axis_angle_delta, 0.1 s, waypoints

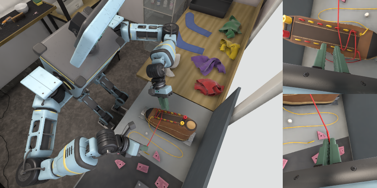R 581 -215 180, 54 36 -76, 81 1 58, 3. L 563 22 157, 54 -38 -75, -81 -1 -58, 17. Base. Camera 652 -301 876, -29 40 -87, 84 54 -4

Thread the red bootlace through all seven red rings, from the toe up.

right position: 0.2 -4.9 2.0; rotation: -0.82 0.04 -0.57 6.3; gripper: 0.0
left position: 0.9 3.6 0.4; rotation: -0.81 -0.04 -0.59 9.2
